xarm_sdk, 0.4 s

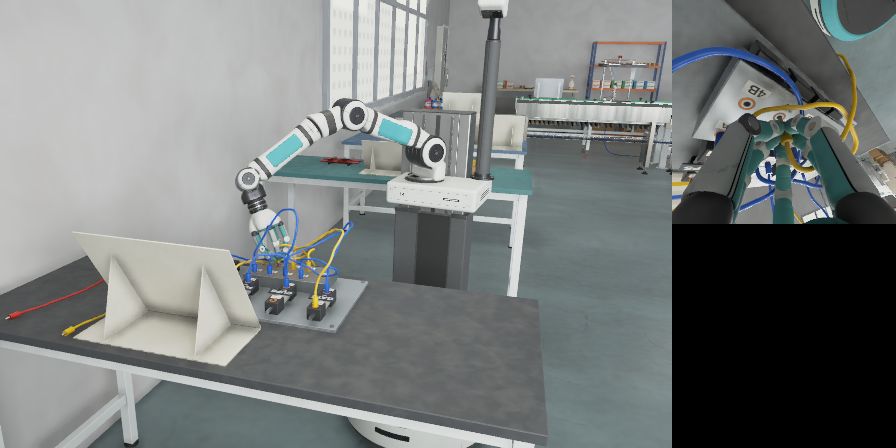R 637 -283 901, 4 43 -90, 7 90 44, 10, tips 0 -13 145, 13 -4 147, 9 11 146, -8 9 146, -10 -4 146. Base. Camera 2039 598 1499, -86 -42 -29, -44 90 1
arm.set_servo_cartesian([636.5, -283.2, 900.8, 154.1, 0.4, 175.1])
arm.set_gripper_position(53)
arm.move_thumb(0.0, -12.9, 144.8)
arm.move_index(13.2, -4.2, 146.8)
arm.move_middle(9.2, 10.8, 145.8)
arm.move_ring(-7.8, 8.8, 145.6)
arm.move_little(-9.8, -3.9, 145.8)
base.move(0.0, 0.0, 0.0)

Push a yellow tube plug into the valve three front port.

arm.set_servo_cartesian([636.4, -283.6, 887.1, 154.0, 0.6, 175.1])
arm.set_gripper_position(81)
arm.move_thumb(0.0, 7.1, 131.6)
arm.move_index(-20.9, 6.9, 119.5)
arm.move_middle(-11.0, -14.8, 120.8)
arm.move_ring(12.7, -17.6, 119.6)
arm.move_little(21.1, 6.6, 119.8)
base.move(0.0, -0.1, 0.0)
